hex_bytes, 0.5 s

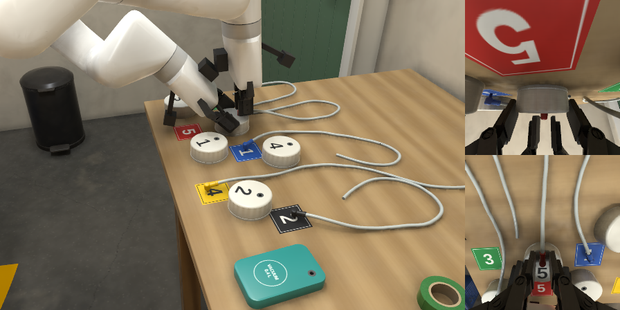R 32 441 842, 6 100 2, 24 0 -97, 21. L -2 467 836, 71 70 6, -9 0 100, 73. Camera 503, 1 57 82, 100 -2 0

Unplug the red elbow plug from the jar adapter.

80280481F80380A807C3B7FF7FF8018008008004E9
